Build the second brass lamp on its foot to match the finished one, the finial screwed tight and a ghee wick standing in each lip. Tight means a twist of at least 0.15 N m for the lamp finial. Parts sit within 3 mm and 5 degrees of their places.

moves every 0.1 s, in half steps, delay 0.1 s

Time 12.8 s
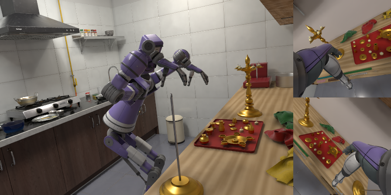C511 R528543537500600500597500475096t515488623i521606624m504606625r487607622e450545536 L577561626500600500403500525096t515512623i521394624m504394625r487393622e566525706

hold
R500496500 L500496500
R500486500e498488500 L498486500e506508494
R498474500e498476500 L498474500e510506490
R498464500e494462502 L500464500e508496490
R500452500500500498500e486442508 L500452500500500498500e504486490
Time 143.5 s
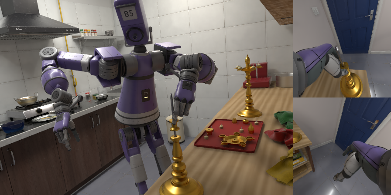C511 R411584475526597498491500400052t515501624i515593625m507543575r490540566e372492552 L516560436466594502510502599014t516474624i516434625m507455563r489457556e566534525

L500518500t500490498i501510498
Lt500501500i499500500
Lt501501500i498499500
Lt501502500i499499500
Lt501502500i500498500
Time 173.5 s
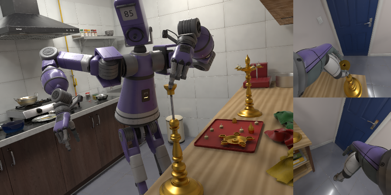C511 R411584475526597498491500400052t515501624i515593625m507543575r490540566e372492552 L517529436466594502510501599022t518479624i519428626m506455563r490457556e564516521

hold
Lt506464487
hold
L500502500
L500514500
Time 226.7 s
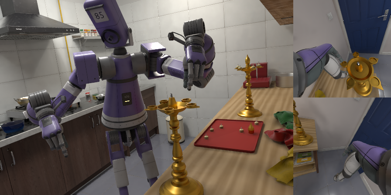C511 R413578448524597508532500405053t515501625i515593626m506544575r490540566e366569524 L530531436475597497496502600023t515480624i515427625m506457574r490460566e559534515

Lt499503501i500495501m500500504
Lt499513502i502486502m499495522
Lt499524501i503476501m498472544
Lt500526498i506477499m498448545
Lt501520497i506482497m501447528
Li505490497m502462508
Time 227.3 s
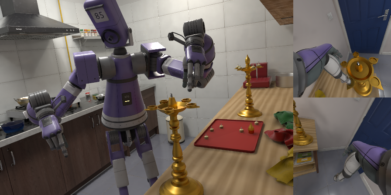C511 R413578447524597508532500405053t515501625i515593626m506544575r490540566e366569524 L530531436475597497495502600086t515507624i521399626m504412625r490460566e559534515

Lm502481500
hold
Li501499500
L502500502500500502500t500498501i500505502m500503500
L512506510500496502500t500496501m500505500
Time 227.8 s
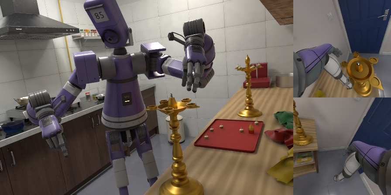C511 R413578447524597508532500405053t515501625i515593626m506544575r490540566e366569524 L530531437474597497495502600096t515512623i524394624m506394625r490460566e559534515

L523514523500492504500i500507501m500505500
L541528541500488506500t500496501i500503500m501500500
L558538560500482510500t500492502i500503500m500503500r500500499
L572546574500476512500t499498500i500501500m500502500r500500501
L580550582500474514500t500497500i500505500m500505500r500500501
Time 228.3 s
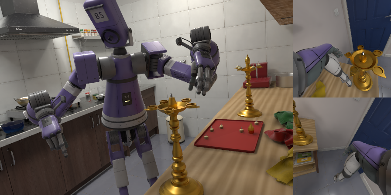C511 R413579447525597508532500405053t515501625i515593626m506544575r490540566e366569524 L540537446469595493484502599090t515505625i523402626m506399625r490460566e565541525

L583554587502474514500m500505500r500500501
L583556589502474514500t500496500i500504500m500505500
L581554589500474514500t500494499i500503500m500505500
L579554588500472514500t500497499i500504500m500505500
L577554592504470510500t500498499i500504500m500505500
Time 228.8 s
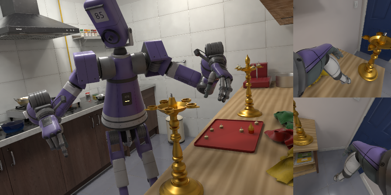C511 R413578447525597508532500405053t515501625i515593626m506544575r490540566e366569524 L561551469460590483460499592077t515499625i523408626m506406625r490460567e575552556

L573554592506472504500t500495500i500504500m500505500e495516612
L571554594510470494500t500494500i500504500m500505500e485514600
L567554592516470488500i500501500m500502500r500500499e479512585
L567552594518468485500t500483499i500508500m500508499r500500497e476512577
L565556594518468485500t500496500i500504500m500504500r500500499
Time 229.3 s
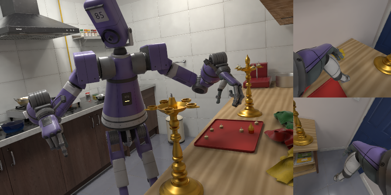C511 R413578448525597508532500405053t515501625i515593626m506544575r490540566e366569524 L580564493467592480437495577065t515493624i523413626m506413625r490460566e573556585

L565558598519468483500t500496500i500504500m500505500
L565554598519466483500t500499501i500505500m500505501
L565558598520464485500t500497500m500505500r500500501
L565558594520464485500m500504500
L567560594518462489500t500492499i500504499m500504499r500500499
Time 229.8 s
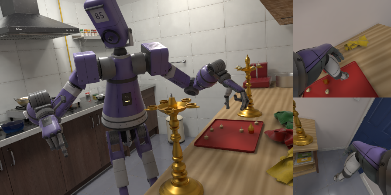C511 R413578447525597508532500405053t515501625i515593626m506544575r490540566e366570524 L600580521488599488414496551047t515484624i523422626m506422625r490460566e562562604

L569560594514460492500t499500500i500501500m500501500r500500501
L569560592512460492500t500501500r500500501
L569562592512460492500r500500501
L562556580510462494500
L554550570510466494500
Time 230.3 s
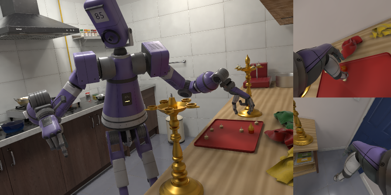C511 R413578448525597508532500405053t515501625i515593626m506544575r490540566e366570524 L618595544497600496402498518045t515483624i523423626m506423625r490460567e553565610

L539536549508474494500
L523526533506484498500
L512516516504492500500
L506508506502496498500
hold
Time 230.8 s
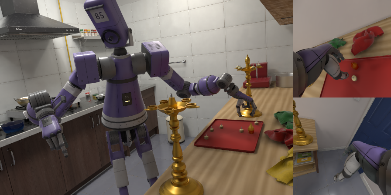C511 R413578448524597508532500405053t515501625i515593626m506544575r490540566e366570524 L625600552500600500400500505046t515483624i523423626m506423625r490460566e552566610

L500502500
hold
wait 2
L506510486
L513522474
L517538469e517502476
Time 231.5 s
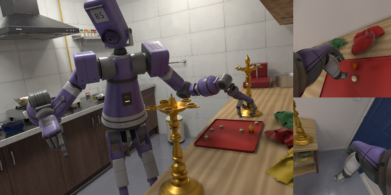C511 R413578448524597508532500405053t515501625i515593626m506544575r490540566e366570524 L626602551500600500400500504046t515483624i523423626m506423625r490460566e553567608

L515552470
L509556482
L502558494t500497500i500503500m500503500
L500552500t500495500i500505500m500505500
L498546500i500506500m500505500
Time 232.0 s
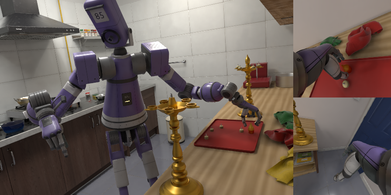C511 R413578447524597508532500405053t515501625i515593626m506544575r490540566e366570524 L628615546500600500400500504043t515482624i523424626m506424625r490460566e553570604

L500526500t500496500i500506500m500505500
Lt500496500i500506500m500505500
Li500506500m500505500
Lt500496500i500506500m500505500
Lt500496500i500506500m500505500
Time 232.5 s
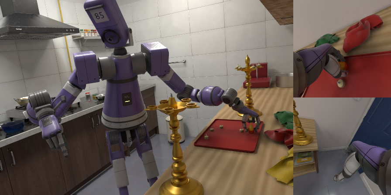C511 R413578447524597508532500405053t515501625i515593626m506544575r490540566e366570524 L628620546500600500400500504029t515476624i523433626m506432625r490460566e552571603

Lt500499500i500501500m500505500
Lt500501500m500502500
Lt500490498i499507498m500504498r500500499
Lt501480495i499511497m500507497r500500497
Li499511497m500507497
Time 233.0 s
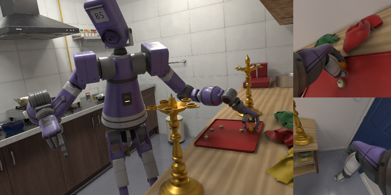C511 R413578447524597508532500405053t515501625i515593626m506544575r490540566e366570524 L628620546500600500400500504026t515476625i524435626m506436625r490460566e552571603

Lt502481495i499511497m500508497r500500497
Lr500500497
Lm499508497
Lr500500497
hold
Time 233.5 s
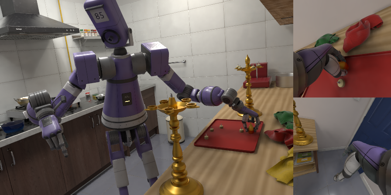C511 R413578447524597508532500405053t515501625i515593626m506544575r490540566e366570524 L628620546500600500400500504023t515474624i525437626m506437625r490460560e552571603

Lr500499497
hold
hold
L500498500t503481495r500499498
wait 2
R510488496500496498500i500502500 L500498500r500499499
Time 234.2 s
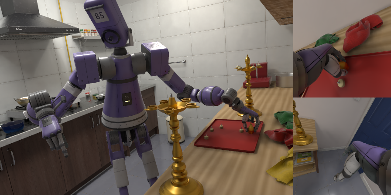C511 R413578447524597508532500405053t515501625i515593626m506544575r490540566e366570524 L628620546500600500400500504023t515474624i525437626m506437625r490458557e552571603

R522474491502490496500t500505500i500497500m500500498r500500499
R539458483504486496500t500501500i500500499m500500499r500500501
R555444480504482494500t500504500i500498500
R569434482504482492500t500503500i500497500m500500501r500500501e521474417
R575432484504484490500t500504500i500496500
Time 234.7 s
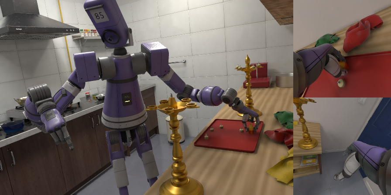C511 R421570445526596513541501409050t515503625i515592625m506544574r490540566e366565513 L628620546500600500400500504023t516474624i525437626m506437625r490457556e552571603

R580432488504488492500t500504500
R582436491504492494500t500504500i500497500
R586438491504492494500t500499500i500501500
R588442489504494492500t500503500i500496500m500500499r500500499
R590448489504500492500t500501500i500499500m500499500e574482434
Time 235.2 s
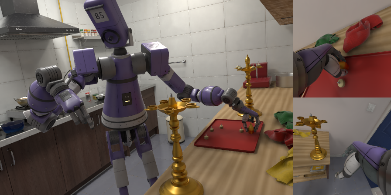C511 R442553442530593520551502414042t515508625i515587626m506544574r490540567e376558491 L628620546500600500400500504023t516474624i525437626m506437625r490457556e552571603

R594452489502506494500t500503500i500496500e580484442
R596460489502516494500e582484450
R596466487502528494500t501506500i501493500m500500498r500500498
R600472487502534494500t500499500i500499500m500501500r500500501 L500500500
R600474487502534496500t500505500i500495500m500501499r500500499
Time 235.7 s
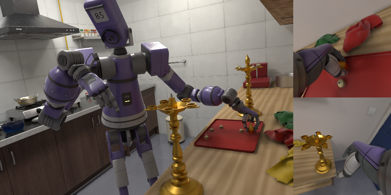C511 R468541438537591520542503409037t515511625i515583626m506543574r490540565e396553476 L628620546500600500400500504023t516474624i525437626m506437625r490457556e552571603

R596480487502532496500t500498500i500503500m500500501r500500501
R586482489500530496500i500502500
R566486490500522496500r500500501 Li497511496m500507497
R544490493500514498500
R522496497500508498500
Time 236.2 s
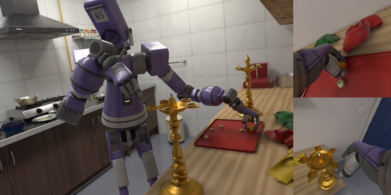C511 R492535434544589510516504401037t515511625i515583626m506543574r490540566e419547470 L629620546500600500400500504023t516474624i524436626m506437625r490457556e552571603

hold
R500500500
R500500500
hold
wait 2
R504512502
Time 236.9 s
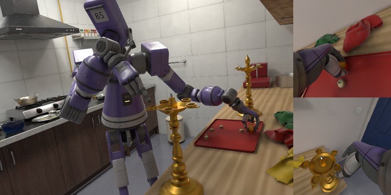C511 R494535434545589509513503401037t515511625i515583626m506543574r490540566e420547470 L628620546500600500400500504023t516474624i523436626m506437625r490457556e552571603

R508524504
R514534504
R516538502
R516534494
R514524486
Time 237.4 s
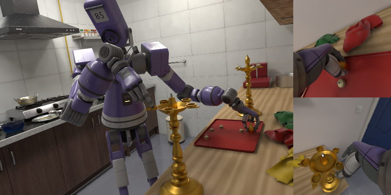C511 R497543435545589509514504401037t515511625i515583626m506543574r490540566e420552472 L628620546500600500400500504023t516474624i523436626m506437625r490457556e552571603

R508512484
R504506486
R500500488
R500500490 Lt501481494i499511497m500506498
hold
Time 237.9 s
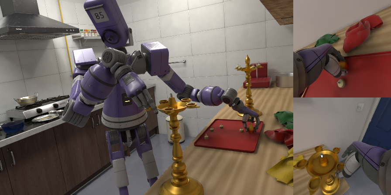C511 R499545431545589509514504401038t515510625i515583626m506543574r490540566e421551472 L628620546500600500400500504023t516474624i523436626m506437625r490457556e552571603

hold
R500500504
R498500508
hold
hold
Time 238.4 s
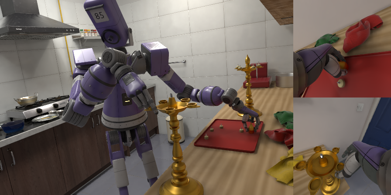C511 R499545432545589509514503401038t515510625i515583626m506543574r490540566e421552472 L628620546500600500400500504023t515473624i524436626m506436625r490457556e552571603

R500500500
hold
R500498502 L500496500
R494486506 L500482500
R484470510 L500462500
R464452505 L494436494
R448442498500498500500t500499500i500501500 L486416486500502500500t502481495i498513496m500508497
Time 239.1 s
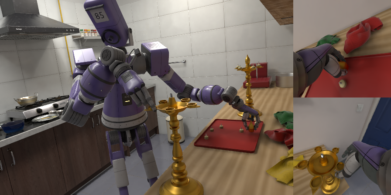C511 R497542433545589509514503401038t515510625i515583626m506543574r490540566e421551472 L628616546500600500400500504023t515473624i524436626m506436625r490457556e553570604

R448456488500486500500 L471418469500512500500t502478493i498514495m500509496
R457480481500472500500t500498500i500502500 L455434453500526502500t502476492i497515495m500511496e520480507
R463498477500464500500 L442442436500534502500t503474492i497516495e522480503
R465504475498462500500t500497500i500503500 L436444428500534502500
R465508475498460500500 L432442426500534500500
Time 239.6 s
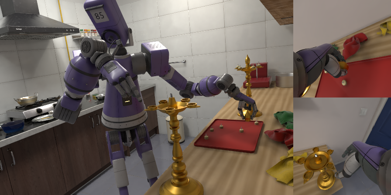C511 R484534429542589518533503406040t515509625i515585626m506543574r490540566e411546469 L618596535500600500403500522022t515473624i523436626m507437625r490457556e558565604

R463512477500460500500t500497500i500503500 L430442426500534500500
R459516481500462498500 L432440426500534502500
R450522488498464500500t500498500i500502500 L432440424500536502500
R436540508496484504500 L432442426500536502500
R419556528496502506500t500498500i500502500 L430440424500536500500
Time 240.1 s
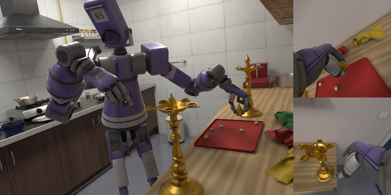C511 R473538426534589529563502422046t515505625i515588626m506543574r490540566e403547471 L600581515500600500414500551022t515473624i524436626m507436625r490457556e567560596

R411564539494512506500 L430440426500534500500
R411564543496512508500t500498500i500502500 L430440424498536502500
R417562543496512508500 L436444426498538502500
R417564543496512508500t500497500i500502500 L440446426500538502500
R415566541496512508500 L442446424500532502500
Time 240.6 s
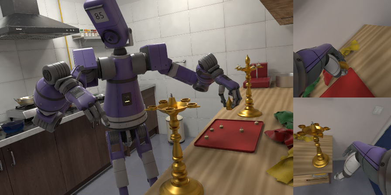C511 R450555436531593521554501416049t515503625i515591626m506543574r490540566e380559489 L582566496501600501436500576022t515473624i524436626m507436625r490457556e577552579

R413564539496514508500i500502500 L444446420498526502500
R411562535496516508500 L443444414498524500500
R407562531496518508500 L443444410498524500500
R409558525496518508500e463518595 L447446410498522500500e491468396
R413552521498516508500e477520587 L447446410500524500500e487460402
